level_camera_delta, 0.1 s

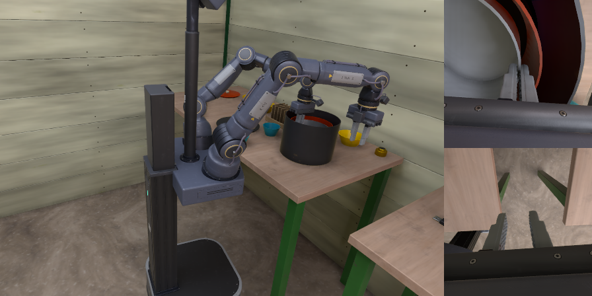R 526 434 1015, 0 100 0, 55 0 -83, 30. L 397 523 1346, -5 100 -1, -88 -5 -47, 3. Base. Camera 681, 3 44 90, 100 -6 0

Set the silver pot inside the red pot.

R500500500 L501522500500500500497 B500500500
